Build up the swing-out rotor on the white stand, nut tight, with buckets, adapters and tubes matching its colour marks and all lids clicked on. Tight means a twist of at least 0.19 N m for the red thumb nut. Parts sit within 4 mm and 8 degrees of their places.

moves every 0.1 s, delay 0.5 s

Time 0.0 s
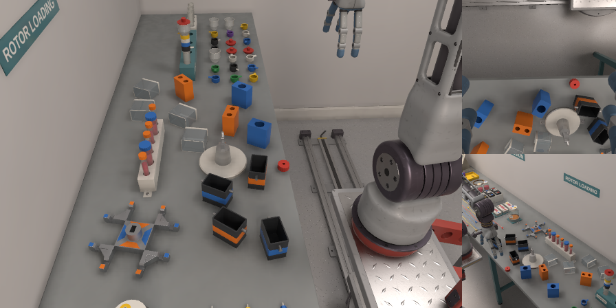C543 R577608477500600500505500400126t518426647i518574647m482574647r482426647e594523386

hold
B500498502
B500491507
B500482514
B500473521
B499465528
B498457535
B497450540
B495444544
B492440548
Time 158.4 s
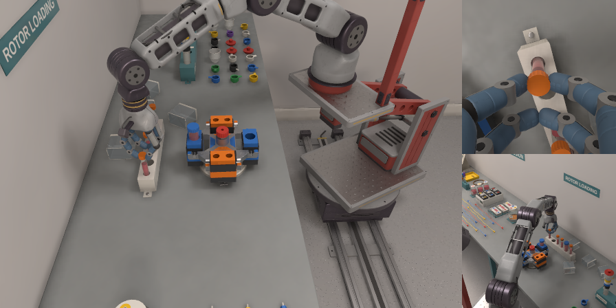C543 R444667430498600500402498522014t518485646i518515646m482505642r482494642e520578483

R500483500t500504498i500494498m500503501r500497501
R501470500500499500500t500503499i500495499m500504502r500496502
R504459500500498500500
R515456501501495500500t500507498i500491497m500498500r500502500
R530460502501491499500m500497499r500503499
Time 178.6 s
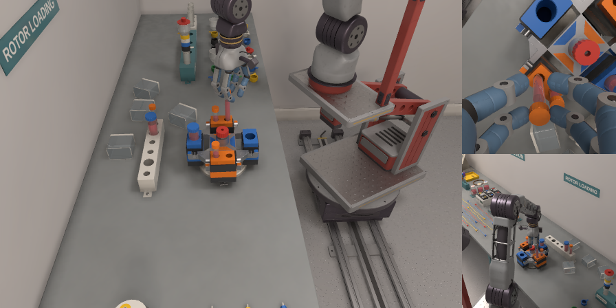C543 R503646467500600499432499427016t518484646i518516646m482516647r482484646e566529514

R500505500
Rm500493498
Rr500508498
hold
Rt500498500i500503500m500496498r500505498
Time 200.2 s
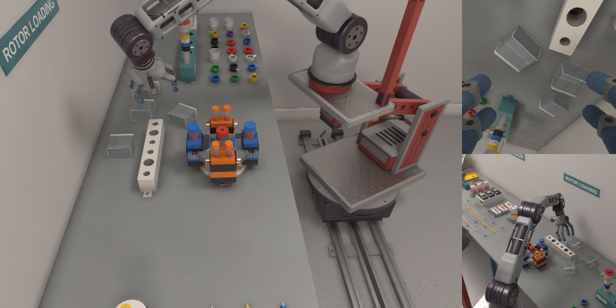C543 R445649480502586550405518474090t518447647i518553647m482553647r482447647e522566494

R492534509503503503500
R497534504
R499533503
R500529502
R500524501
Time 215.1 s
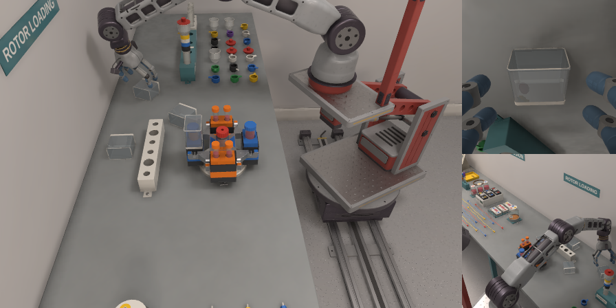C543 R419676539514594532409500541090t518447646i518553647m482553646r482447647e499585528

R503523508
R503520507t500503500i500496500r500504500
R502516505t500500501i500495500m500494500r500505500
R501508502t500513500i500476498m500475498r500524498
Rt500499500i500499500m500501500r500501500
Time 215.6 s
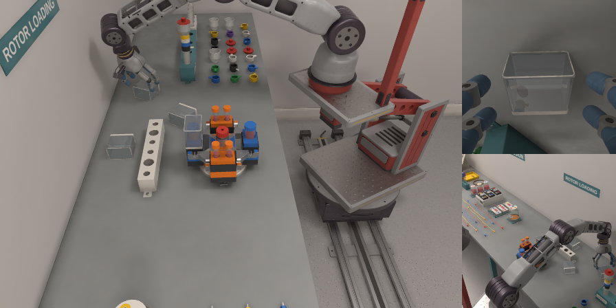C543 R420682541514594532409500541089t518448646i518553647m482552646r482447647e498587529

R500500500t500498499
Rt500504499i500490499m500490499r500510499
Rt500523497i500464492m500464492r500534493
Rt500537491i500447480m500447480r500553481
Rt500542487i500444475m500444475r500559475
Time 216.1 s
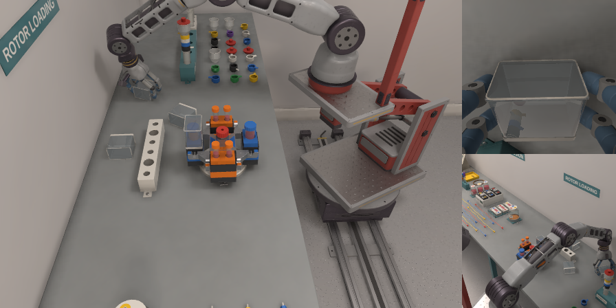C543 R421691544514594531409500541071t518456647i518542647m482542646r482456647e497590531

hold
hold
R500489500t500540488
R500477500m500444475
R500464500
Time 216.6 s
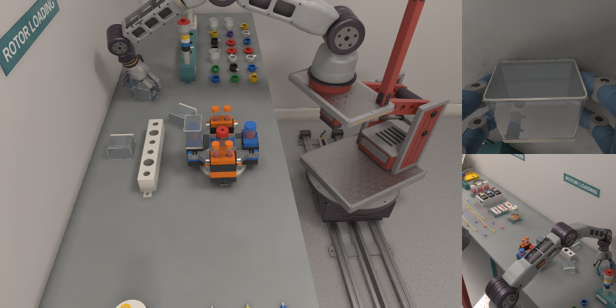C543 R421691544514594531409500541067t518457646i518540646m482540646r482457646e497590531

R500458500
R501452499500499500500
R503453497499495500500
R511455490497485499500
R519460483496473499500
R526468477495464499500
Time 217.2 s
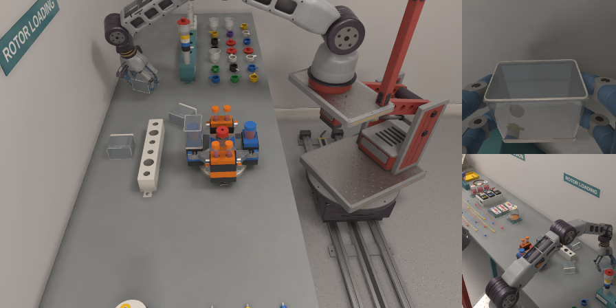C543 R421680544514594531409500541067t518457646i518540646m482540646r482458646e499585531

R529477474496460499500
R530485473497458499500
R530490473499457499500
R530493473501457500500
R529495473502457500500
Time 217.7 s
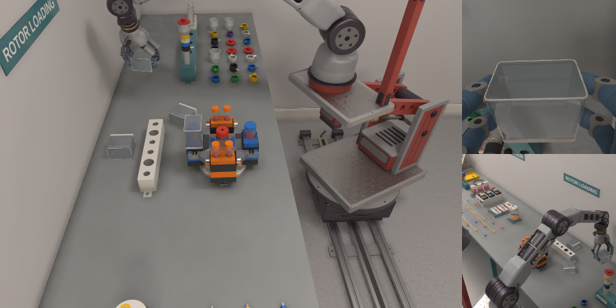C543 R426656539505595530401502512067t518457646i518540646m482540646r482458646e510567529

R529496474504457501500
R529496473506458501500
R530495473508458502500
R529497473510458503500
R530496474511459503500
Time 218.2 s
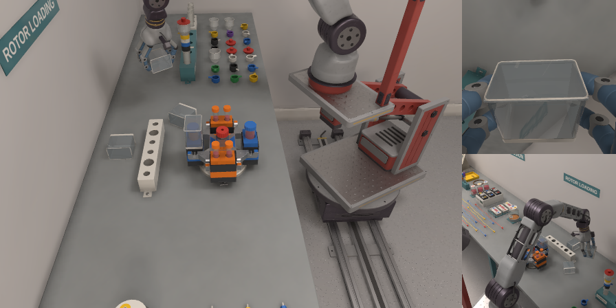C543 R442650524485596524422503437067t518457646i518540646m482540646r482458646e531545525

R529497474513460503500
R529496474515460504500
R529497473517461505500
R529496473518462505500
R529497473519463505500
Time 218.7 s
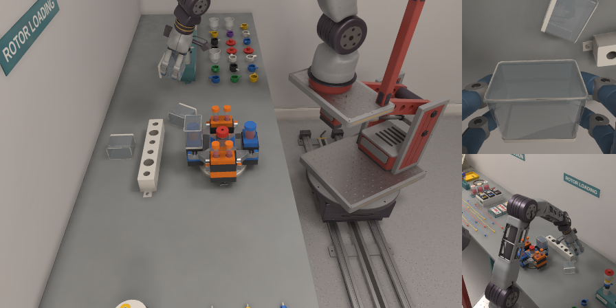C543 R457647509464592517490515402067t518457646i518540646m482540646r482458646e550533522

R529497474521464506500
R529497474523465507500
R528497473524465508500
R528496473526466508500
R528497473527468508500
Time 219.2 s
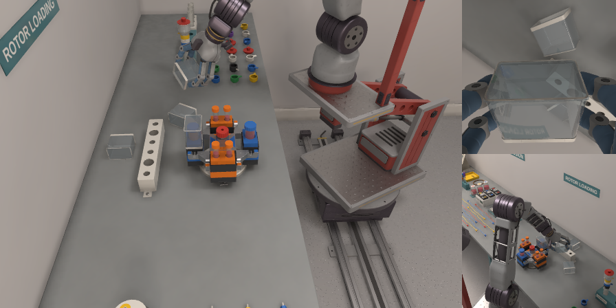C543 R473645494446583511554545429067t518457646i518540646m482540646r482458646e566528521

R528497473528469509500
R528497473530471510500
R528497474531472510500
R528497473532474510500
R528497474533475511500
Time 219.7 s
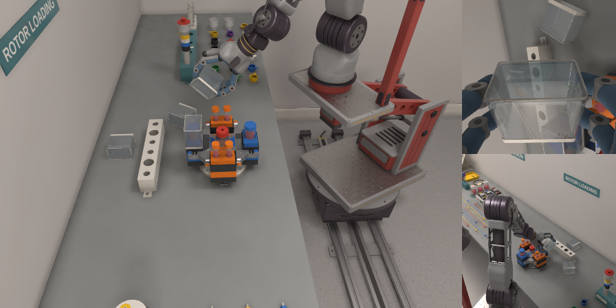C543 R488643479429570506571571500067t518457646i518540646m482540646r482458646e576526518

R528499473534477511500
R528501473535478511500
R527504473535480511500
R524507476533483511500
R517513484522489508500
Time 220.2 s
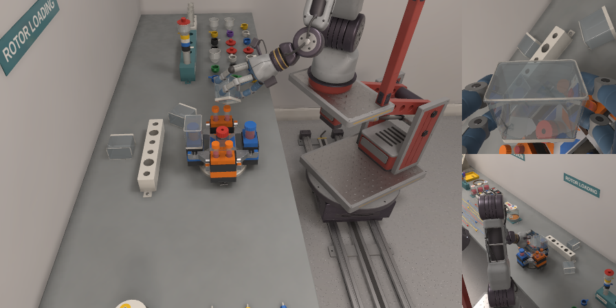C543 R503641464416554501538559571067t518457646i518540646m482540646r482458646e580527510

R508517492511495504500
R502512497
R501504499501499501500
hold
hold
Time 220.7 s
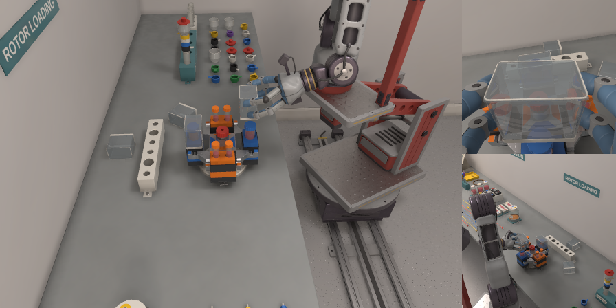C543 R517642450407536496498507600067t518457646i518540646m482540646r482458646e585532493

R499508501499501499500
R499516501
R499523500499500500500
R500527500
R500529500
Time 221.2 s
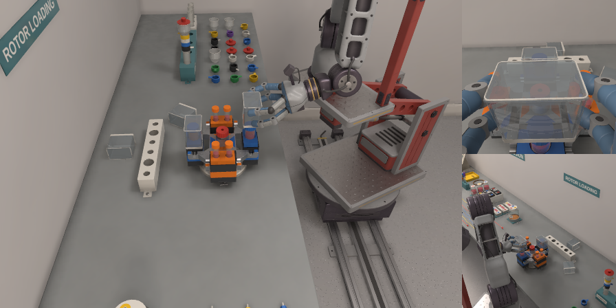C543 R519646449406534495495500600067t518457646i518540646m482540646r482458646e585536485

R500527500
R500521500
R500513500
R500509500
R500507500
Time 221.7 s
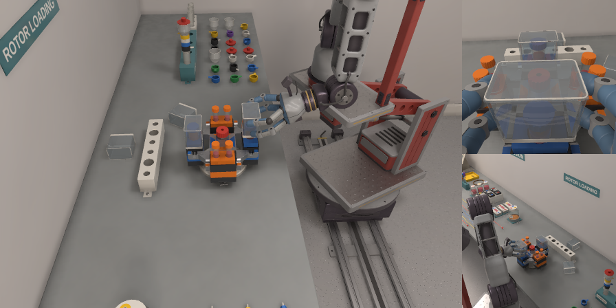C543 R519657449406534495496502600067t518457646i518540646m482540646r482458646e583542476

R500506500
hold
hold
R500507500
R500508500
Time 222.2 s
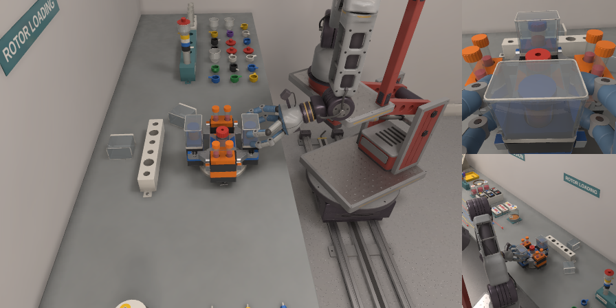C543 R519665449406534495496502600067t518457646i518540646m482540646r482458646e581550467

R499508500
R499509500
hold
hold
R499505500
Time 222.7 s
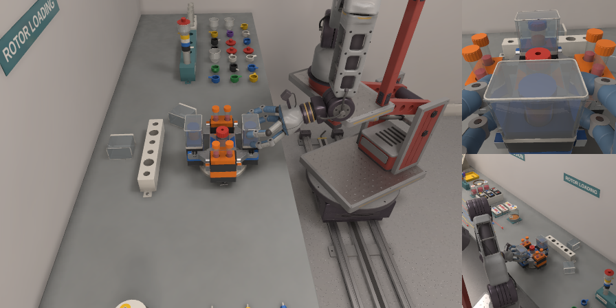C543 R519666449406533495496502600067t518457646i518540646m482540646r482458646e581551466

R499501500
R499499500
R499497500
R500497500
hold
hold
